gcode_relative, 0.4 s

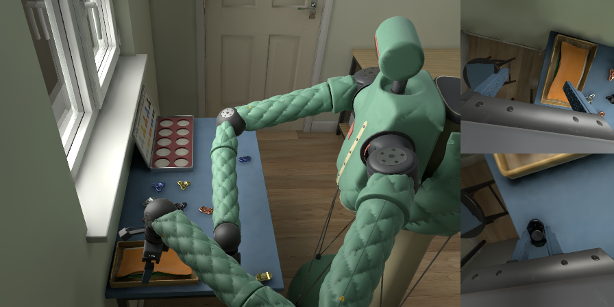R 531 354 16, 0 0 -100, 18 -98 0, 29. L 748 475 212, 26 5 -97, 20 -98 0, 110. Base. Camera 427 1175 1217, 10 -77 -63, -99 -14 2

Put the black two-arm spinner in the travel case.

T1 G91 G1 X0.1 Y-0.2 Z10.3 A0.0 B0.0 C0.0 S19.7
